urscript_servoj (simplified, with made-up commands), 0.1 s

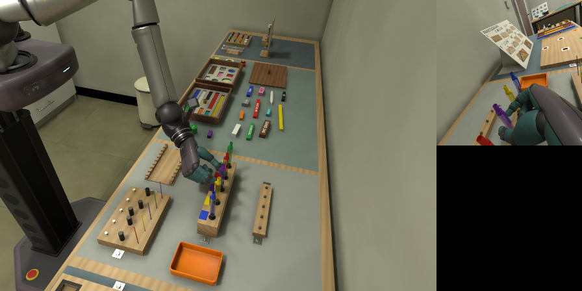R joints -31 75 -23 95 69 -42 69, 657 -27 100, 87 0 -49, 0 -100 0, 9, tips 16 30 125, 16 64 125, 7 43 69, -10 40 62, -22 40 56. Torso joints 822. Base. Camera 752 -544 649, -16 75 -64, 97 25 5
servoj([-0.5441, 1.3132, -0.4095, 1.6515, 1.2051, -0.7276, 1.2090])
rq_move(231)
set_thumb([0.016, 0.030, 0.125])
set_index([0.016, 0.064, 0.125])
set_middle([0.007, 0.043, 0.069])
set_ring([-0.010, 0.040, 0.062])
set_little([-0.022, 0.040, 0.056])
set_torso([0.822])
set_base([0.000, 0.000, 0.0000])

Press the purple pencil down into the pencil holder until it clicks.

servoj([-0.5363, 1.2540, -0.4127, 1.6666, 1.2584, -0.6559, 1.0718])
rq_move(233)
set_middle([0.007, 0.042, 0.071])
set_ring([-0.010, 0.040, 0.064])
set_little([-0.021, 0.039, 0.059])
